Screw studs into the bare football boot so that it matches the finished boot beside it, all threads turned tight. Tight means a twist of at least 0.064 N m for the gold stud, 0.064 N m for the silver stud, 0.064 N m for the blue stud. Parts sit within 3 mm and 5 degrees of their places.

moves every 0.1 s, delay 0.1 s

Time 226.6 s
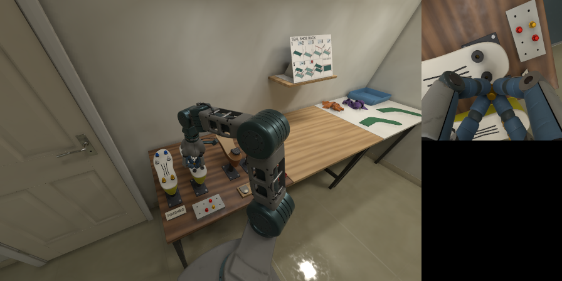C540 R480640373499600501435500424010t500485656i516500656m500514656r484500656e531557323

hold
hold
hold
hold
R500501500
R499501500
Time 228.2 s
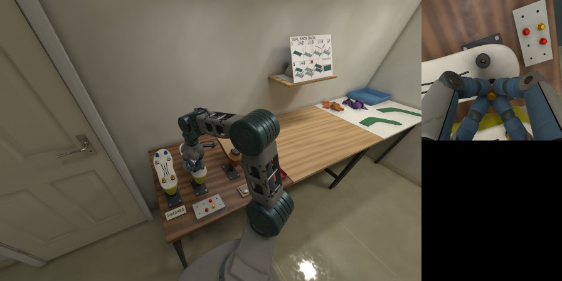C540 R480649375500600500437500422010t500485656i516500656m500514656r484500656e528559327

R500505500500503500500
R500503500500522500500t500505497i487500493m500489494r513500493
R500503500500544500500
R500503500499555500500
R500502501499557500500t500505498e500502502
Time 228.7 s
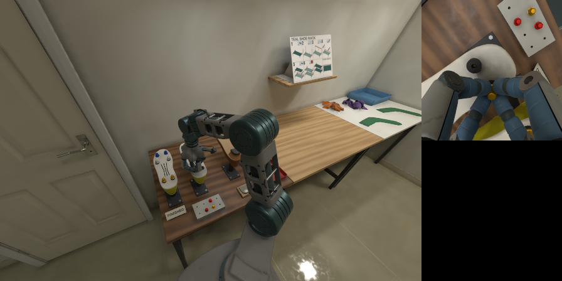C540 R479650375500600501412500453010t500486655i515500656m500515656r485500656e527559327

R500502501499558500500
R501502500500558500500
R500503501500558500500
R500502501500557500500
R500502501500557500500
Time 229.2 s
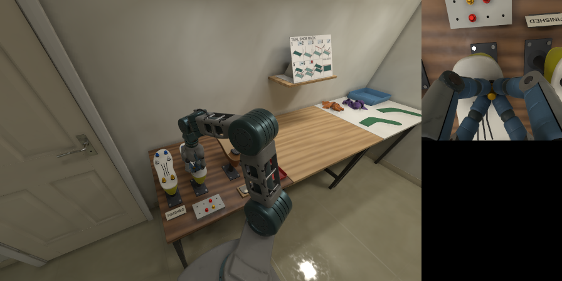C540 R479650376500600500414500551010t500486655i515500656m500514656r485500656e527559327

R500502500500558500500
R500502500500558501500
R500502500500558501500
R500502501499557500500e500502502
R500502501499557500500
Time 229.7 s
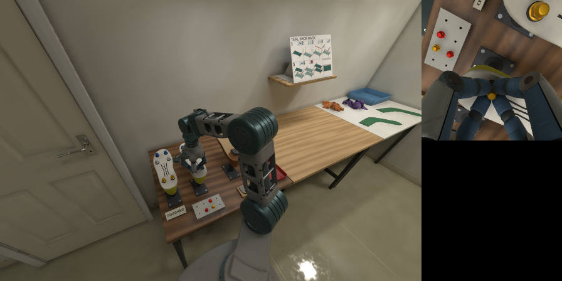C540 R480650375500600500498500600010t500486655i515500656m500514656r485500656e526558327

R500502501500558500500
R500502500500558500500
R500502500500558500500
R500502501500557500500
R500502501500557500500
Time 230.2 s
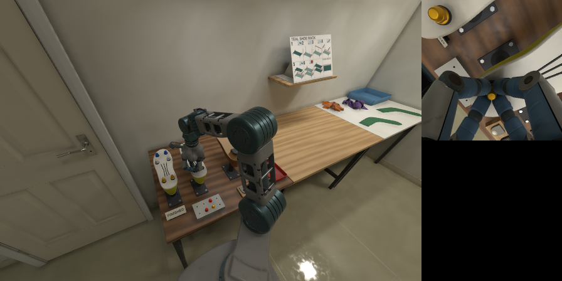C540 R480650375500600500584500554010t500485655i515500656m500514656r485500656e525558327

R500502501500558500500
R500502500500558500500e500500500
R500502501500555500500
R500500501500540500500
R500498501500524499500
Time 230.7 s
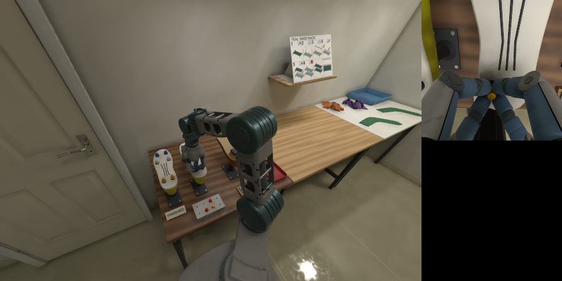C540 R479650375499600500592501460010t500486655i515500656m500514656r485500656e525557327

R500498501500511499500
hold
hold
R500499501500501500500t500503499i490500495m500491496r510500495
R500499501500502500500t500501500i497500499m500497499r503500499
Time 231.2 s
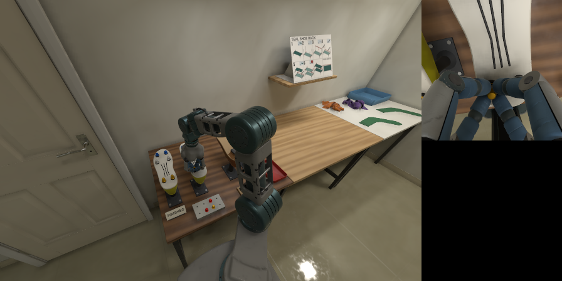C540 R480650375500600500585500447010t500486655i515500656m500514656r485500656e525557326

R500499501500501500500t500499500i501500500m500501500r499500500
R500499501501495500500t500497500i503500500m500503500r497500500
R500500500501476500500t500496500i504500500m500504500r497500500
R500500500500455500500t500497500i503500500
R500500500500445500500t500499500m500502500
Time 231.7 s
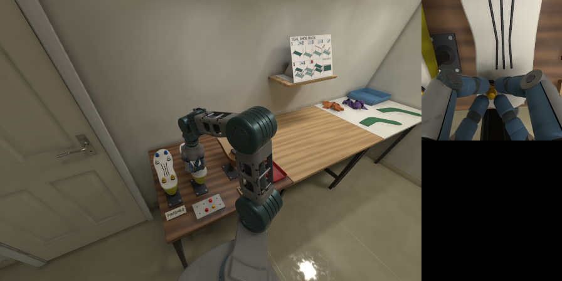C540 R480650375500600500594500466017t500482656i518500656m500518656r481500657e525557326

R500500500500443500500t500498500i502500500m500503500r498500500
R500500500500442500500t500497501i503500500m500503500r497500500
R500500500500442500500i503500501m500503501
R500500500500442500500t500498501m500502501r498500501
R500500500500442500500t500498501
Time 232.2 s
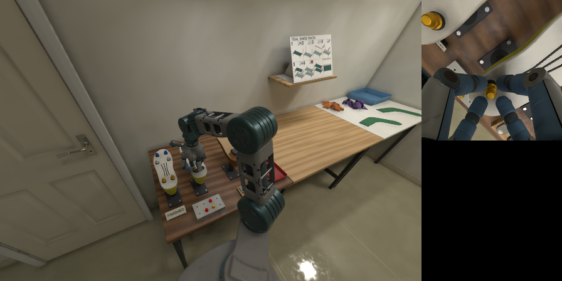C540 R480650376500600500577500563024t500479657i522500657m500522657r478500657e525557326

R500500500500442500500e503504502
R500500500500443500500i501500500m500501500
R501500499500443500500
R500500500500442500500
R500500500500442500500
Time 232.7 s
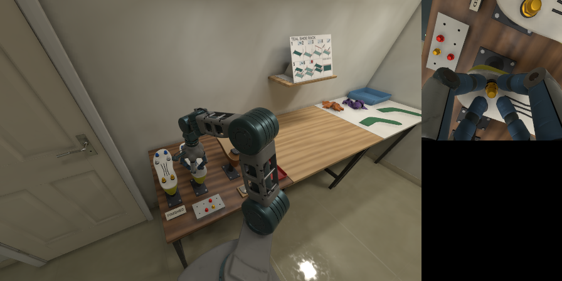C540 R480649375499600500485500599027t500477657i523500657m500523657r477500658e527558327

R500500500500443500500
R500500500500443500500
R499500500501442500500
R500500500501442500500
R500500500500443500500
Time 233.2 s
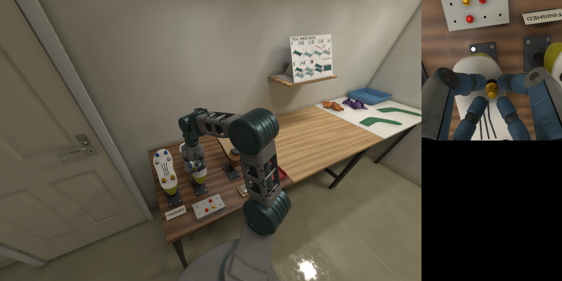C540 R480650375499600500407499537027t500477657i523500657m500523657r477500658e527558327

R500500500500443499500
R500500500500442499500
R500500499500442500500
R500500500500442500500r501500500e503503500
R500500500501442500500t500503499i495500498m500495498r506500498
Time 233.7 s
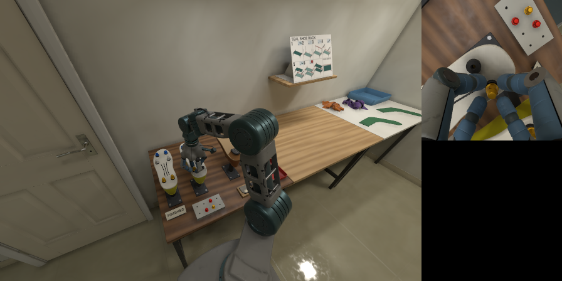C540 R480650375500600500421500439027t500477657i523500657m500523657r477500658e527559327

R500500500501443500500t500503500i497500500m500497500r502500500
R500500500500443500500t500504498i494500498m500494498r506500497
R500501500500442500500t500500501i500500501m500500501r499500501
R501502500500442500500t500503499i496500498m500495498r506500498
R500502500500446500500t500502501i498500501m500498501r502500501
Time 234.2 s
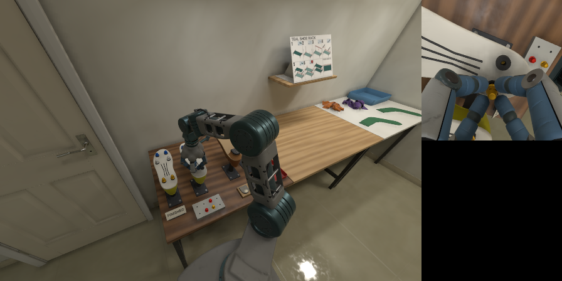C540 R480650375500600500512500401020t500480657i519500656m500519656r481500657e527560327

R500501500500465500500t500504500i493500501m500497501r503500501
R500500500500485500500t500503501i499500502m500503501r497500501
R501500500500495500500t500504501i497500501
R500500500500501500500t500502499i497500498m500496498r504500498
R500500500500521500500t500505496i491500495m500488495r512500495
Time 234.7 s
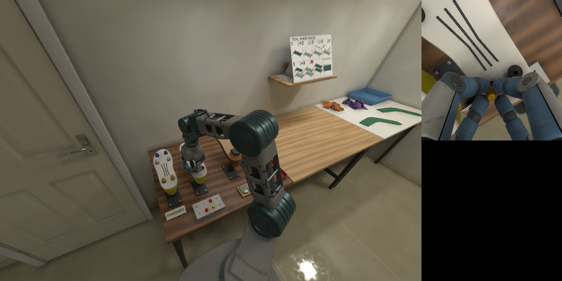C540 R480650375500600500553500415016t500484658i515500658m500519657r481500657e527560327

R500500499500544500500t500505496
R500500500500556500500t500506496i490500494m500489495r511500495e502503500
R500500500500557500500t500507497i488500494m500488495r512500495
R500500500500557500500t500508496i486500492m500486493r513500493
R499500500500558500500t500509496i485500492m500485492r516500492
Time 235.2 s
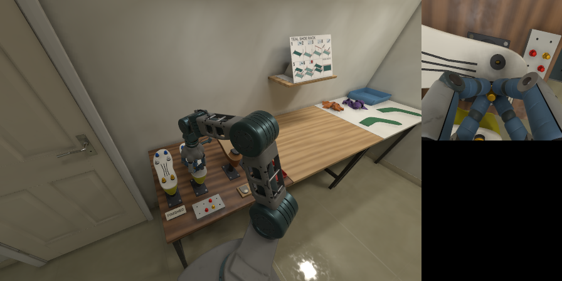C540 R480651375500600500475500403012t500485656i514500656m500516657r485500657e527561328

R500500500500558500500t500509495i484500491m500484491r516500491
R500500501500558500500
R500500501500558500500i485499491r516499491
R500499501500558500500i485499491r516499491
R500499501500557500500
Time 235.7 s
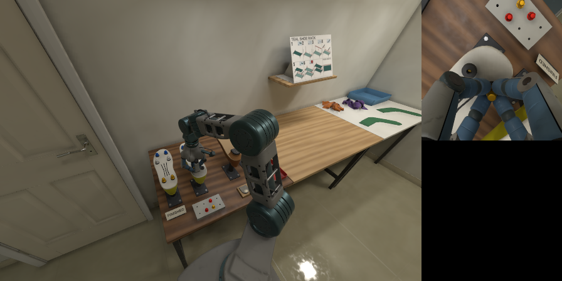C540 R480651375500600500404500473011t500485656i514500656m500516656r485500656e527560327

R500500501500557500500
R500500501500558500500
R500499501500558500500t500509496i485499492m501484492r516499492
R500499501500558500500i484499492m501484492r516499492
R500500501500558500500i485499492m501484492r516499492e501502501
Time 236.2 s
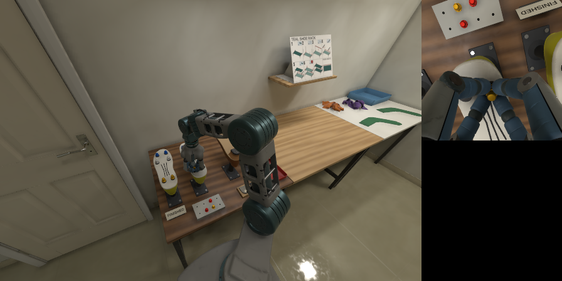C540 R480651375500600500427500568011t500485656i514500656m500516656r485500656e526558327

R500500501500558500500i484498491m501484491r516498491
R501500501500557501500i485498491m501484491r517498490
R501500501500557500500i485498491m501484491r516498491
R501500501500558500500i485498491m501484491r516498491
R501500501500558500500i485498491m501484491r516498491
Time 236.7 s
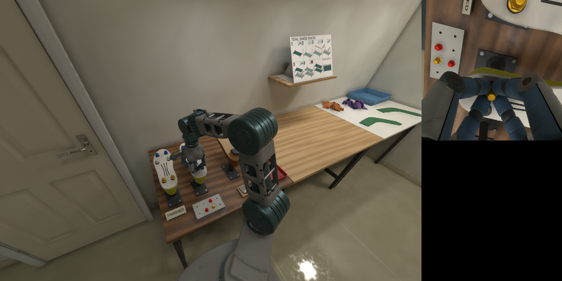C540 R479651375500600500521500598011t500485657i514500656m500515656r485500657e526558327

R501500501500558501500i485498492m501484491r516498491
R501500501500558500500i485498492m502484491r516498491
R501500500500558500500i485498492m502484491r517498491
R501500500500558500500i485497492m502484491r517497491
R501500500500557500500i485497492m502484491r517497491
